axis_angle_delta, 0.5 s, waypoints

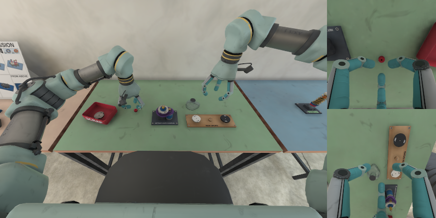R 493 -230 130, 0 0 -100, -87 49 0, 58, tips 0 -37 146, 32 18 147, -32 19 147. L 490 155 41, 0 -1 -100, -46 89 -1, 32, tips 0 24 132, 21 -12 132, -21 -12 132. Base. Head 0 48. Camera 105 1 454, 66 1 -75, 1 -100 0

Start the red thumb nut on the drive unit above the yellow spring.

right position: 0.0 0.0 0.0; rotation: 0.96 0.27 0.09 0.1; gripper: 5.8; thumb: 0.0 0.1 0.0; index: 0.0 0.0 0.0; middle: 0.1 0.0 0.0
left position: 0.2 -0.1 -4.2; rotation: 0.55 -0.22 0.80 1.0; thumb: 0.0 -0.1 0.0; index: 0.0 0.0 0.0; middle: 0.0 0.0 0.0
base: 0.0 0.0 0.0
